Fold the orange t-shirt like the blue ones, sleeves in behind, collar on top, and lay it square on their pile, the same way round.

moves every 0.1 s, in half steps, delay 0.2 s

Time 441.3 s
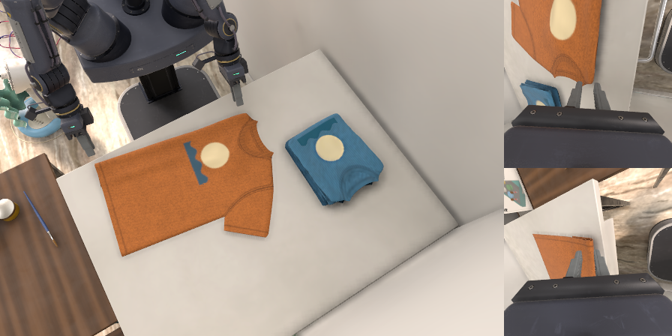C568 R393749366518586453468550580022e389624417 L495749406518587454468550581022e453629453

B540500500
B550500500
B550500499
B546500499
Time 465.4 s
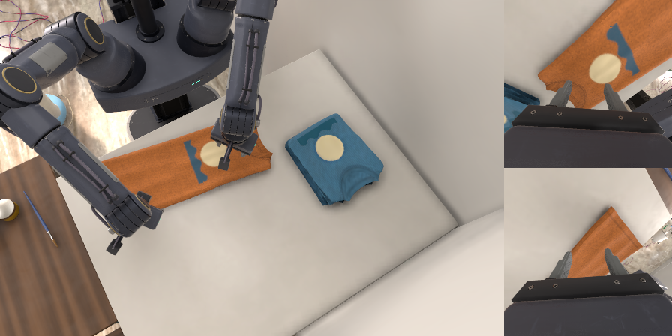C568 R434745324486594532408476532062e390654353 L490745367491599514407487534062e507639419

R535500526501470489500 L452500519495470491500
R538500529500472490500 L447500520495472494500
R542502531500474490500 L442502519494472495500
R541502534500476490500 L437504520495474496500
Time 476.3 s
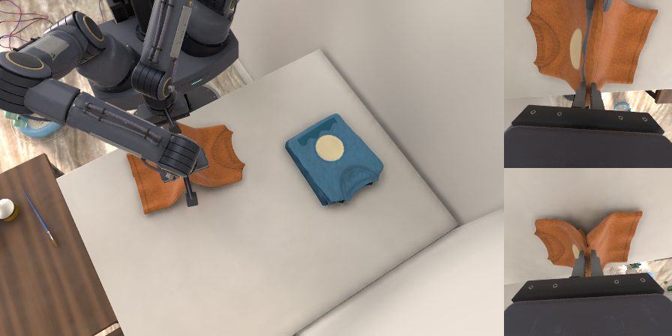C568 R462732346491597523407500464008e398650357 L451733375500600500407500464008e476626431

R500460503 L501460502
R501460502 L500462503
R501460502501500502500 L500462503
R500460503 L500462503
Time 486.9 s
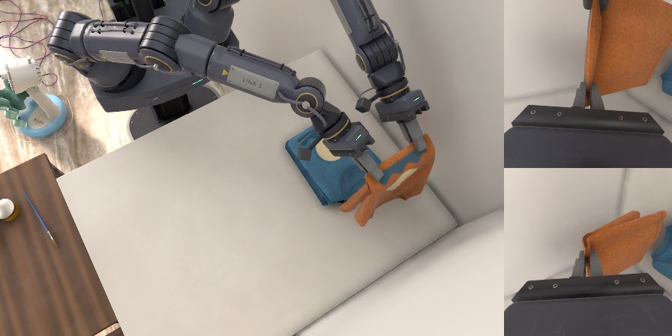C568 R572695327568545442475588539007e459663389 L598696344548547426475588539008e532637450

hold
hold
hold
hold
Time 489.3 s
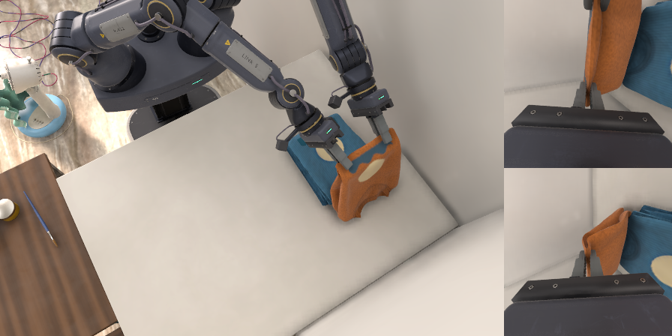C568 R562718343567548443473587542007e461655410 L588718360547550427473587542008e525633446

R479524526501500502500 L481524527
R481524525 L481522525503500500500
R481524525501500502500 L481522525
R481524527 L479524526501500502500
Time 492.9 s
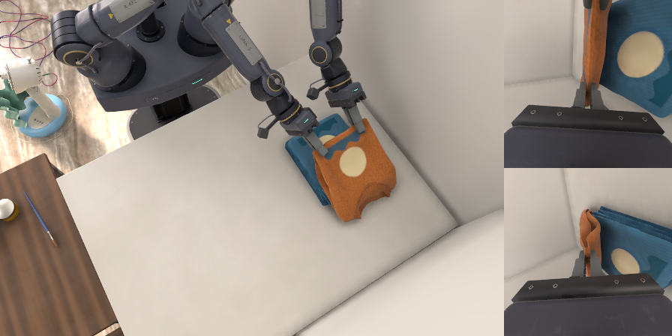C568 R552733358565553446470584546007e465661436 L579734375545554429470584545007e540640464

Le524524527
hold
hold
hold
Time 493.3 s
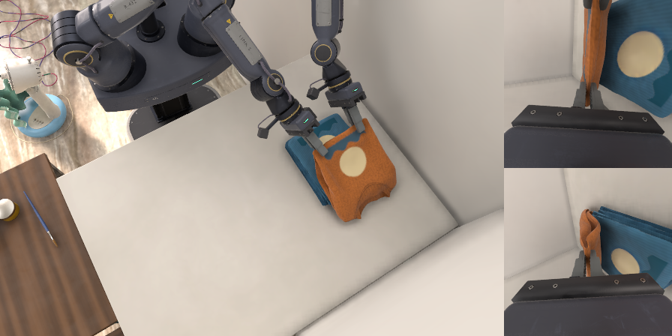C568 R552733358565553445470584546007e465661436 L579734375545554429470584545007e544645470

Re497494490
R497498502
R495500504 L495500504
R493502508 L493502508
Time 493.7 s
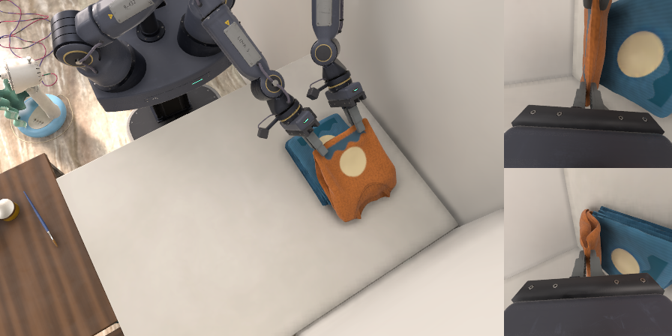C568 R552733358565552445471584546007e465661435 L579734375545554429470584545007e545646470

R491506512 L491506512
R488510517502500499500 L489510516502500499500
R486512521 L487514523503500500500
R486514521501500502500 L487516525
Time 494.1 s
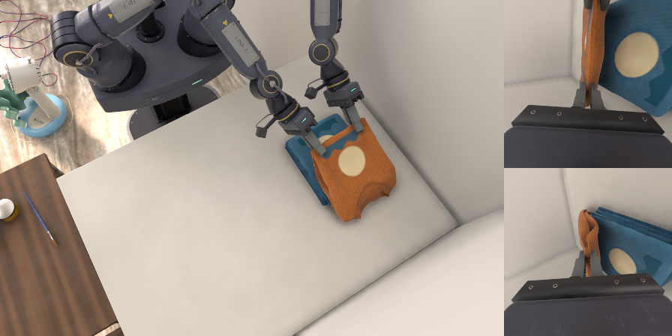C568 R551734359565553446471584546007e465662437 L577735376545554429470584545007e545646471

R487514523 L488516527
R487514525 L489518529
R489516529 L490520530501500502500
R492516529e499508516 L493522530
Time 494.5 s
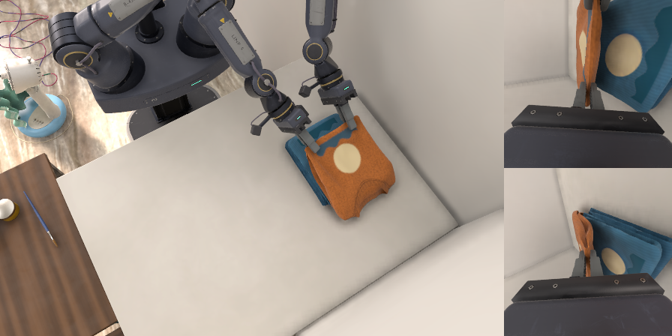C568 R547738363565553446470583547007e464663442 L574738379545555430471584547007e545646473

R492516529501500502500e498504514 L494522532
R508496504498500501500e502502493 L509498505498500501500 B500500500
hold
hold
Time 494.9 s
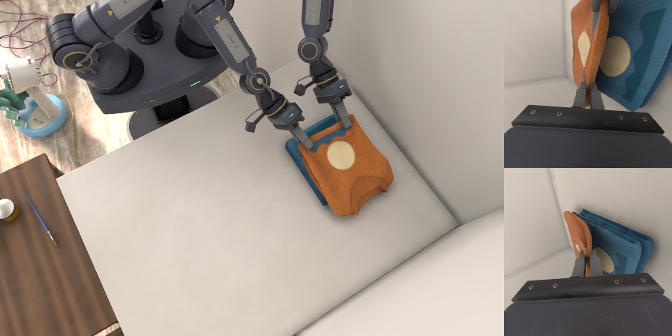C568 R545741367565554447470583547007e464666448 L571739381545555430471583547007e546647474

hold
hold
L503500508500500500500
hold
R504498505
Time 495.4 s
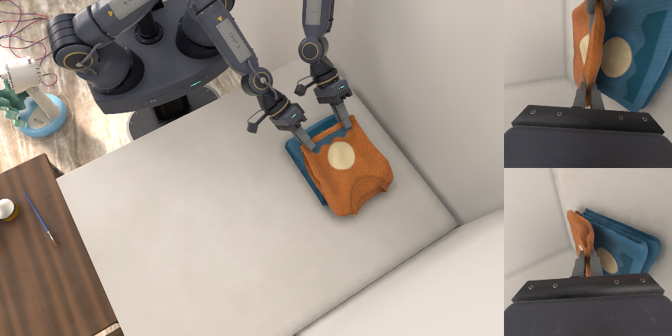C568 R546740365565553446470583547007e464666447 L571739381544555429471583547007e545647474

L504500505500500500500
Le495494484
Le493490480
hold
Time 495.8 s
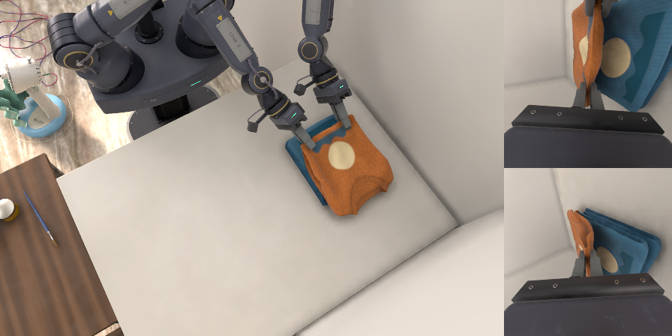C568 R546739365565553446470583546007e464665447 L571739381544555429471583548007e545647474

L505502504e491490479
Le491490479
hold
L494498499
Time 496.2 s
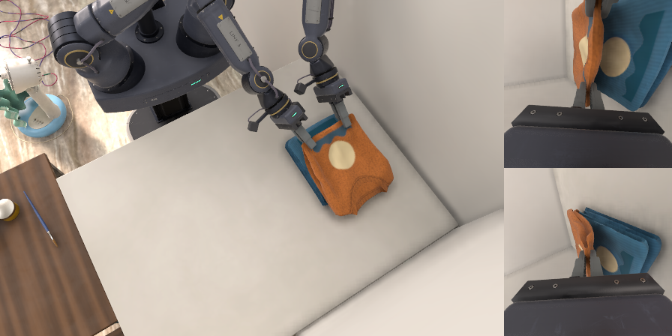C568 R547739366565553446470583546007e464665446 L572739382544556429471583547007e544645472

B500500500
L497496500
hold
hold
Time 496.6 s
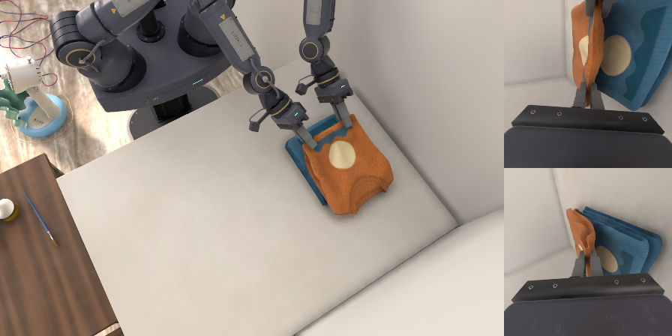C568 R547740366565553446470583546007e464666446 L572739381544556429471583547007e544645471

hold
Re501494492
R498498501e499490486
Re498488484
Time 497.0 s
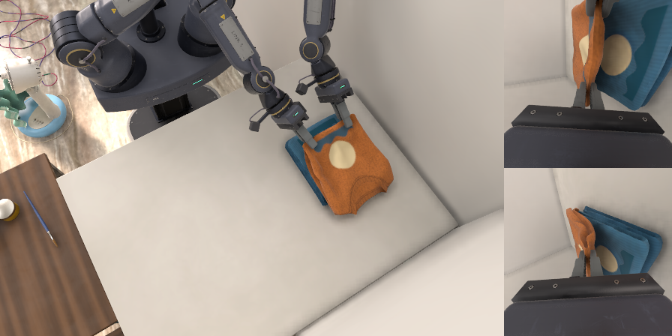C568 R547740366565553446470583546007e464666446 L572739381544556430471583547007e544645471

hold
Re499488486
hold
Re498488484
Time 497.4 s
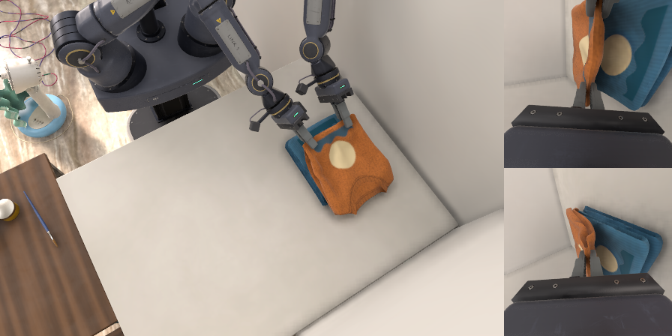C568 R547740366565553446470583546007e464663444 L572739381544556430471583547007e544645471

hold
Re498490484
Re497488480
hold
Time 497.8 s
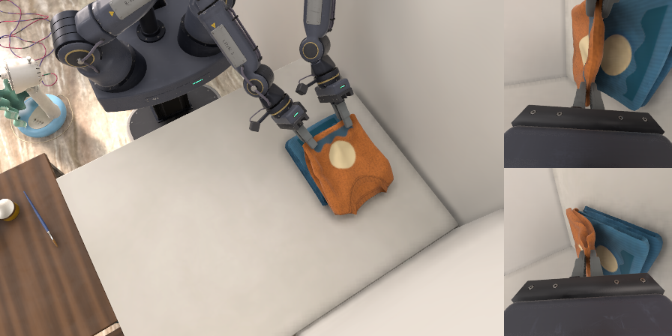C568 R547740366565554446470583546007e464661441 L572739381544556429471583547007e544645471

Re497488480
Re496484472
Re497484470
Re494484466
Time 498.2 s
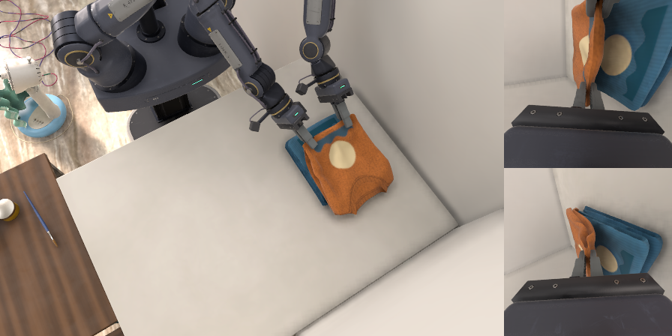C568 R547740366565553446470583546007e463658437 L572739381544556429471583547007e544645471

Re493482458
Re491480446
Re491484449
hold
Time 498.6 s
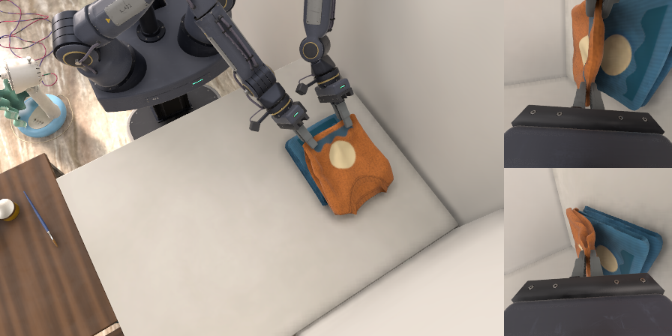C568 R547740366565553446470583547007e461654430 L572739381544556429471583547007e544645471

hold
hold
hold
hold
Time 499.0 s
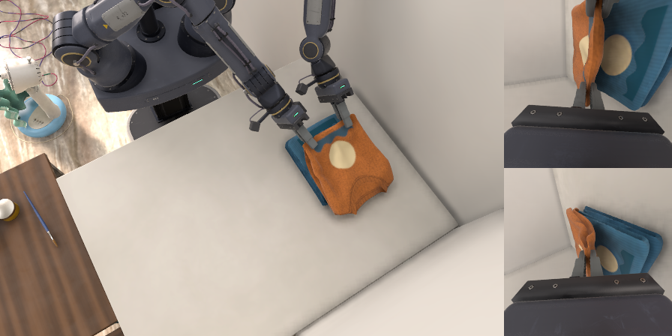C568 R547740366565553446470583546007e460652423 L572739381544556429471583547007e544645471

hold
Le494494489
Le486484475
Le480480467
Le479480466
Le479482466
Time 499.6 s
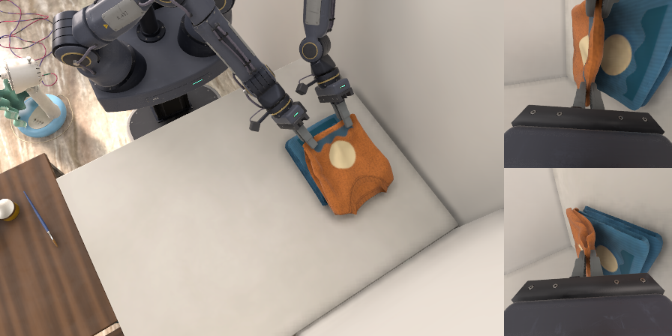C568 R547740366565553446470583546007e460652423 L572739381544555429471583547007e542643469

L497498502e479482466
Le479486466
Le478486464
Le478488464
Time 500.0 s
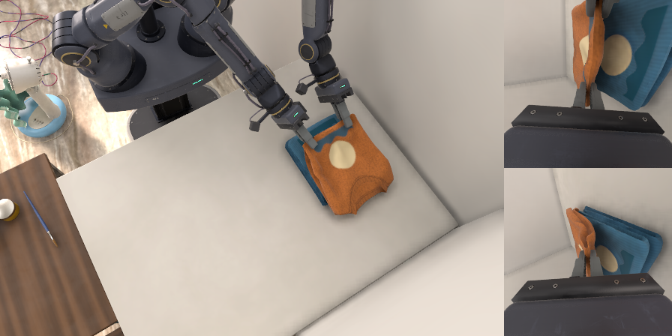C568 R547740366565553446470583546007e460652423 L572739381544555429471583547007e538639462

Le478488464
hold
Le493498488
hold
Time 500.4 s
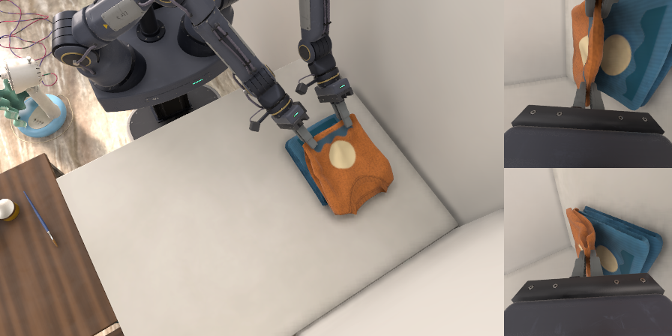C568 R547740366565553446470583546007e460652423 L572739382544555429471583547007e533636454

hold
hold
R495500504 L497500502
R495502506 L495502506
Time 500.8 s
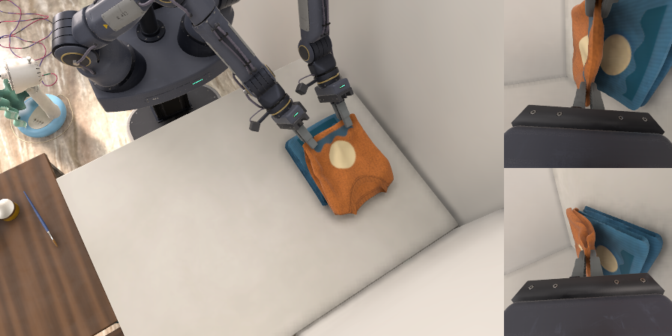C568 R547740366565553446470583546007e460652423 L572739382544555429471583547007e532636453

R492504509 L493506513
R490506513502500499500 L492510516
R488508514 L492512519501498502500
R488508514 L492510519
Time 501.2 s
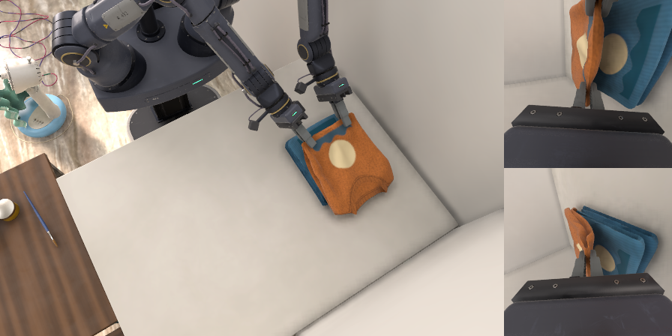C568 R546741368565554446470583546007e460652423 L571740383544555429471583547007e532636453

R488508514501500502500 L491510517
R490508513 L492510516
R490506510 L494508515
R493504508 L496504511
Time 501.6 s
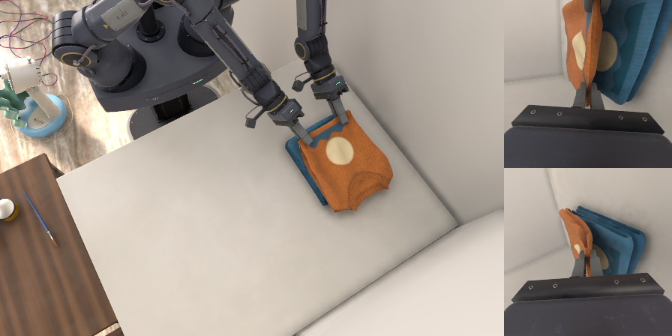C568 R544743371565554447469583547007e460652423 L570743387544556430470583547007e533637453

R495500506
hold
R497498500502500499500
R497498500
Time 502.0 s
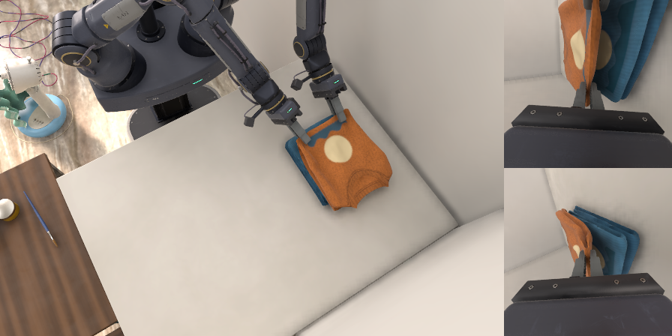C568 R544744372565555447469583547007e460652424 L570744388544556430470583547008e534637453

hold
hold
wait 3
R497500502 L495500504
R495502506 L495504506
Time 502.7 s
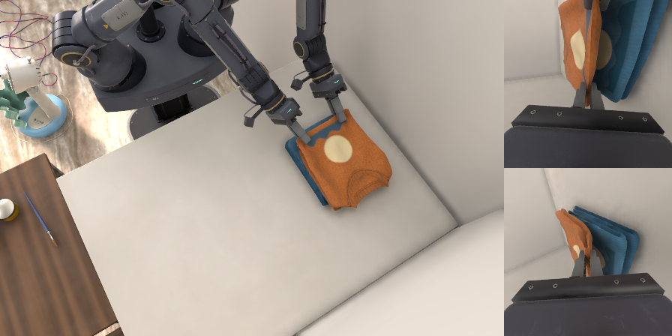C568 R544744372565555447470582548007e460651423 L570744388544556430470583547007e534637453

R490506510 L492508509501498502500
R490508513 L490508513
R488510514 L488508514502500499500
R488510514 L488510514
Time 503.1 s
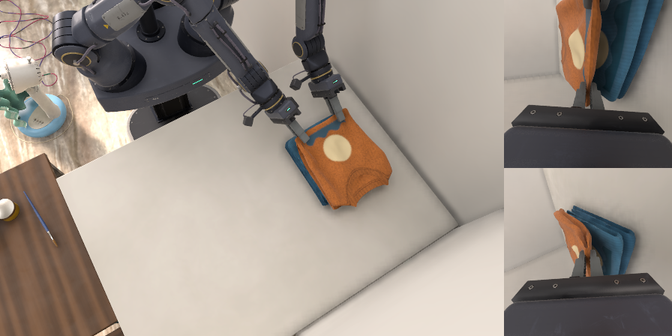C568 R543745373565555447470582548007e460651424 L569746390544557431469582548008e534638453

R490510513 L488510514
R490510513501500502500 L490510513
R491508512 L491508512
R492506509 L493504508500500500500
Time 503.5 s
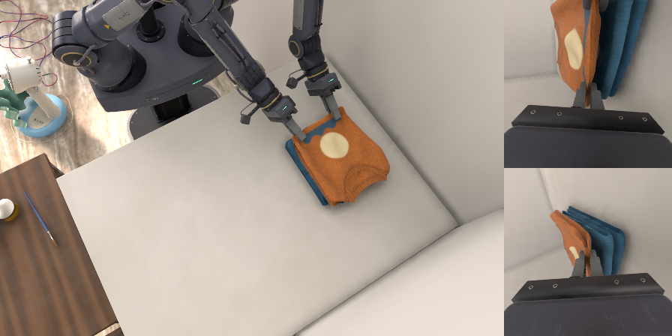C568 R541748376565555447470582548007e460652424 L567748393545557431469582548008e535639452

hold
hold
hold
hold
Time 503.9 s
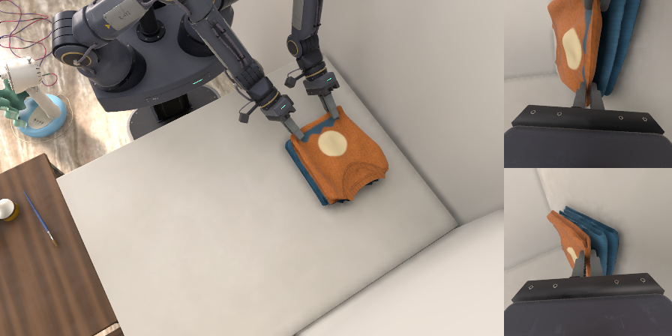C568 R540749377565555447469582548007e460652425 L566749394544557431469582548008e536640452

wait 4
R497496502500500500520 L497496502500500500520
R497492502 L497494502
L497494502
hold
hold
hold
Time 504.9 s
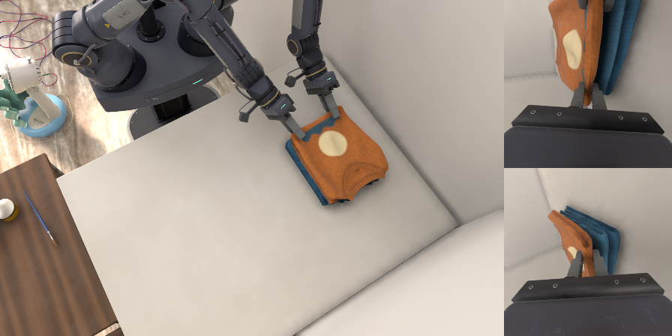C568 R540748378564555447469582548026e460652426 L566749394544557431469582548020e536639452

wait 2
R495496504 L495496504
R493496508 L495494506
R491492512 L493492510
R490492513 L490492513
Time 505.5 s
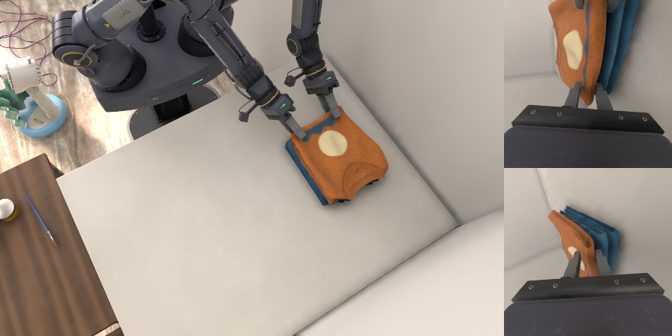C568 R540748378564556447469582548027e460652426 L566749394544557431469582548028e536639453

R488490514 L488490514
R488490514 L488490514
R488490514 L488490514
R488492514 L488492514
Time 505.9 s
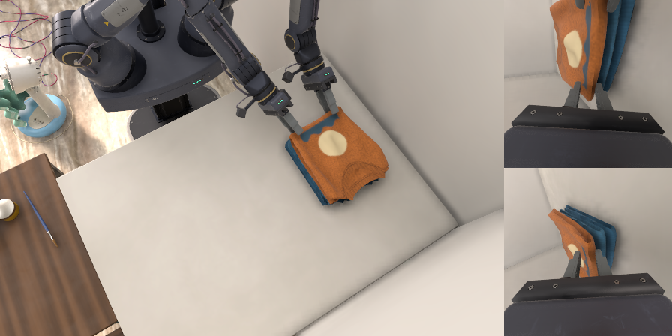C568 R538747381565555447469582548027e458650428 L564747397544557431469582548028e534637455

R491492512 L491492512
R493494508 L495494509
L495496504
hold
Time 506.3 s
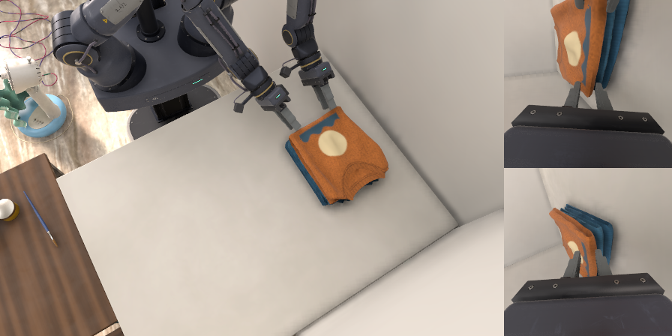C568 R536745383565555447469582548027e457648430 L562746400544557431469582548028e533636457

hold
R497498502
hold
B499500500
B491498500
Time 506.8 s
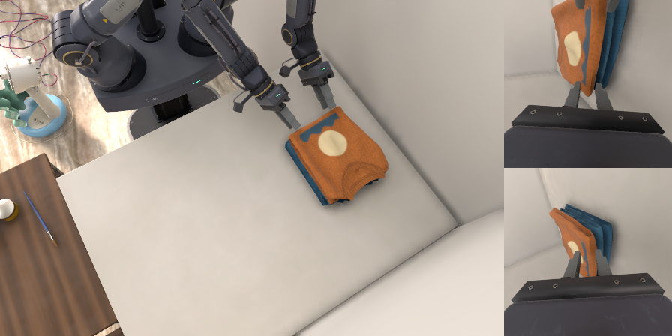C568 R536745383564556447469582548027e457648430 L562745400544557431469582548028e533635457

B476496500
B461494500
B451492500
B449491500
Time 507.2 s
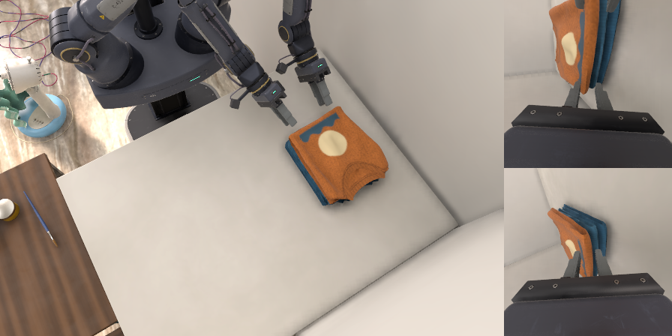C568 R532745388564556448469582549027e454648434 L558746405544557431469582548028e530635461

B454492500
B465495500
B482498500
hold
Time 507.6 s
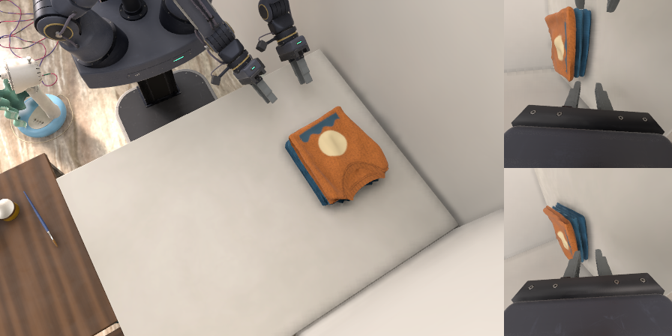C568 R519745406565555447469582548027e441648451 L545745423544557431469582548028e517635478

L502502496
hold
hold
R497496502500500500540 L497496502500500500540
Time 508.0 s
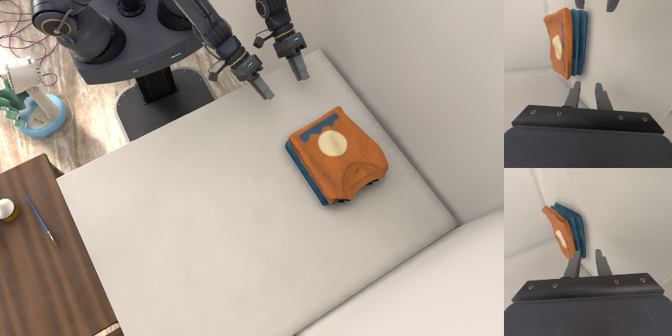C568 R518745408564556447469582548027e439648455 L545746424544557431469582548028e515636482

R497498502500500500540 L498498501500500500540
R497498500500500500540 L497498500500500500540
R497498500500500500540 L496498501500500500540
R497498500499500498540 L496498501500500500540
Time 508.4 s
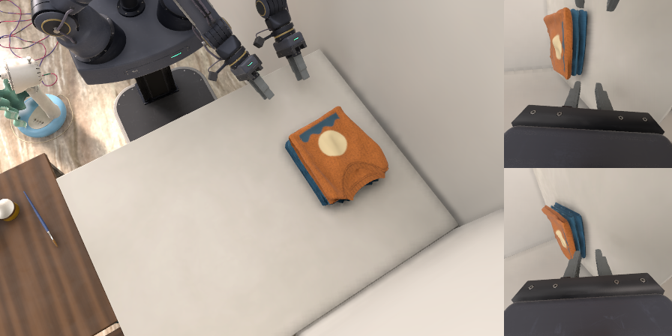C568 R518745408564556447469582548027e439648455 L545746425544557431469582548033e515635482

R498498501499500498540 L498498501499500498540
R498500501500500500540 L498498501499500498540
R498498501500500500540 L498498501500500500540
R496498501500500500532 L497498500500500500536
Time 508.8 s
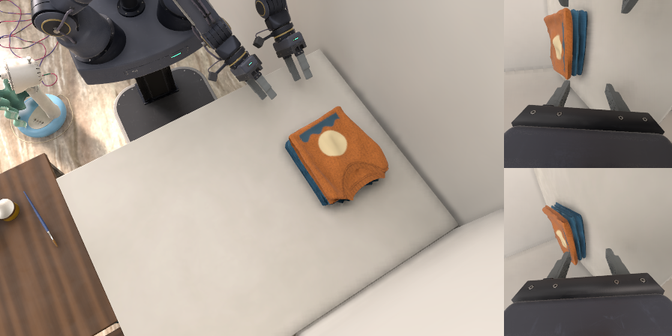C568 R518745408565555447469582548071e439648455 L544745425544557431469582548068e515636482

hold
hold
hold
hold
